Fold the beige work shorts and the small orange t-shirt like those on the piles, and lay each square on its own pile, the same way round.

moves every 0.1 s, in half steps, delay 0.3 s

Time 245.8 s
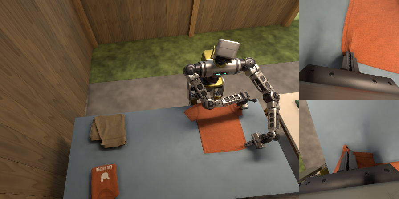C559 R676855431526597502508500400004e591803416 L662854349442582495491501600003e705793421

R499506498
hold
R500504500
hold
hold
hold
R499506498
L501508502
hold
L501510502
R500504500
hold
R499506498
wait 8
R500504500
hold
R499506498
hold
hold
hold
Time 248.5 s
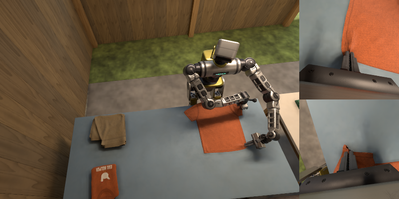C559 R676855431526597502508500400004e591803416 L662854349442582494491501600003e705793421

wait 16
R499492498501500497500 L500506500501500494500
R497480499500500493500 L498500501501500490500
R497468499500500488500 L498494501500500486500
R494462499501500487500 L497488499497500485500
R490456499503500486500 L494484499496500483500
R487454499502500484500 L494482499498500482500
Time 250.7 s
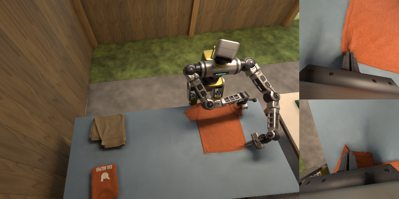C559 R676853431529596502508500400004e590803414 L662854349445584495492501600002e705793421

R480454499502500484500 L492480498497500481500
R474452498501500483500 L490480499497498478500
R469450496501498480500 L487480499497498478500
R463452495503498479500 L483482497496498479500
